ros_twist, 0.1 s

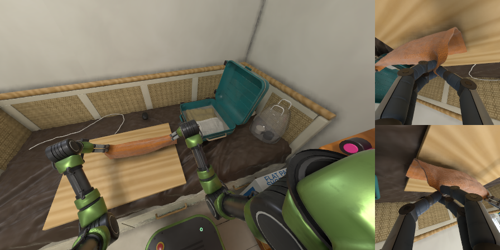R 610 -95 180, 41 50 -76, -61 77 18, 0, tips 0 -1 142, 12 12 144, -12 5 148. L 645 300 180, 38 -49 -78, 61 77 -19, 0, tips 0 5 145, 12 -8 146, -12 -6 148. Base. Head -18 46. Camera 110 -24 793, 66 -21 -72, -31 -95 0

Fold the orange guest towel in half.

right_twist: {linear: {x: -0.127, y: 0.000, z: -0.050}, angular: {x: 0.00, y: -0.07, z: 0.09}}
right_gripper: {position: 0.000}
right_thumb: {thumb_x: 0.000, thumb_y: 0.000, thumb_z: 0.000}
right_index: {index_x: 0.000, index_y: 0.000, index_z: 0.000}
right_middle: {middle_x: 0.000, middle_y: 0.000, middle_z: 0.000}
left_twist: {linear: {x: -0.130, y: -0.001, z: -0.047}, angular: {x: 0.00, y: -0.09, z: -0.08}}
left_gripper: {position: 0.000}
left_thumb: {thumb_x: 0.000, thumb_y: 0.000, thumb_z: 0.000}
left_index: {index_x: 0.000, index_y: 0.000, index_z: 0.000}
left_middle: {middle_x: 0.000, middle_y: 0.000, middle_z: 0.000}
cmd_vel: {linear: {x: 0.000, y: 0.000}, angular: {z: 0.00}}
head: {pan: 0.00, tilt: 0.00}
